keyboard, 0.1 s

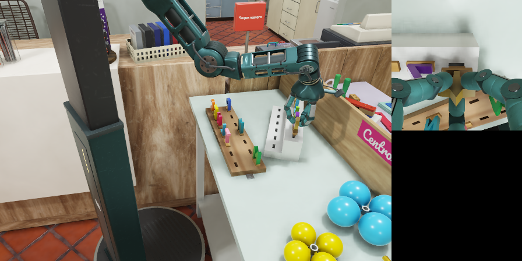R 342 526 828, -4 100 1, -73 -2 -68, 14, tips 0 -14 152, 12 7 151, -15 9 152. Base. Camera 677, 0 56 83, 100 1 0

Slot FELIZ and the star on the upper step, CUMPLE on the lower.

> f2 x14
